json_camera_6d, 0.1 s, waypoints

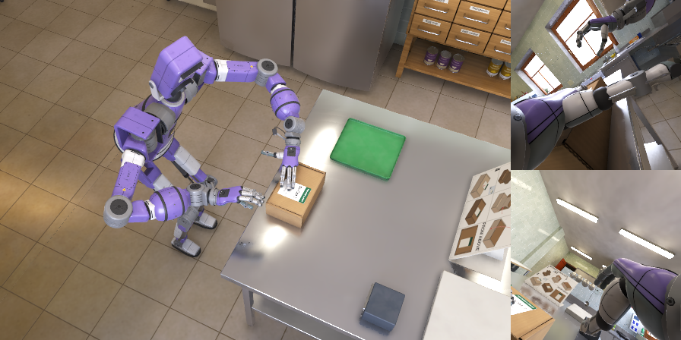R 0 118 1813, 86 42 29, 47 -41 -78, 70, tips 15 4 125, 21 89 126, 4 89 126, -13 89 122. L 131 33 2062, -1 83 55, 13 -54 83, 96, tips 122 -1 32, 29 -147 92, 0 -152 103, -16 -143 98. Base. Camera 1753, -3 -57 -82
{"right": {"position": [0.000, 0.118, 1.813], "rotation": [0.208, -0.808, 0.551, 0.468, -0.412, -0.782], "gripper": 0.070, "thumb": [0.015, 0.004, 0.125], "index": [0.021, 0.089, 0.126], "middle": [0.004, 0.089, 0.126], "ring": [-0.013, 0.089, 0.122]}, "left": {"position": [0.131, 0.033, 2.062], "rotation": [-0.992, -0.078, 0.099, 0.126, -0.545, 0.829], "gripper": 0.096, "thumb": [0.122, -0.001, 0.032], "index": [0.029, -0.147, 0.092], "middle": [0.000, -0.152, 0.103], "ring": [-0.016, -0.143, 0.098]}, "base": [0.000, 0.000, 0.000]}

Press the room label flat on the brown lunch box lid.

{"right": {"position": [0.001, 0.119, 1.814], "rotation": [0.208, -0.809, 0.550, 0.468, -0.412, -0.782], "gripper": 0.070, "thumb": [0.015, 0.005, 0.125], "index": [0.021, 0.089, 0.126], "middle": [0.004, 0.089, 0.126], "ring": [-0.013, 0.089, 0.122]}, "left": {"position": [0.130, 0.031, 2.058], "rotation": [-0.992, -0.082, 0.096, 0.126, -0.557, 0.821], "gripper": 0.096, "thumb": [0.122, 0.000, 0.033], "index": [0.028, -0.147, 0.093], "middle": [0.000, -0.148, 0.108], "ring": [-0.016, -0.143, 0.100]}, "base": [0.001, 0.000, 0.000]}
